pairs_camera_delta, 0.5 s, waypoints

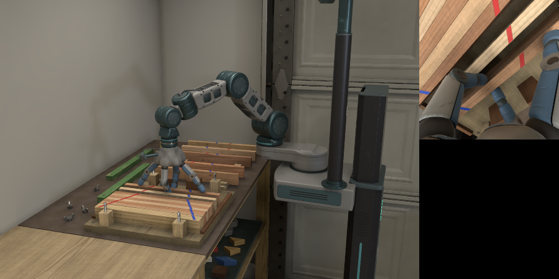R -137 174 1621, 1 96 27, 32 -26 91, 18, tips 0 -18 156, 118 0 143, 0 19 157, -118 0 142. Base. Camera 679, -1 -96 -27

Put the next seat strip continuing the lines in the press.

position x=+1 y=-28 z=-3 rotation rx=+0.0 ry=+0.0 rz=-0.1 grip=+1 thumb thumb_x=+0 thumb_y=+1 thumb_z=+0 index index_x=-1 index_y=+0 index_z=+1 middle middle_x=+0 middle_y=+0 middle_z=+0 ring ring_x=+0 ring_y=+0 ring_z=+1 | base forward=+0 left=+0 turn_left=+0.0
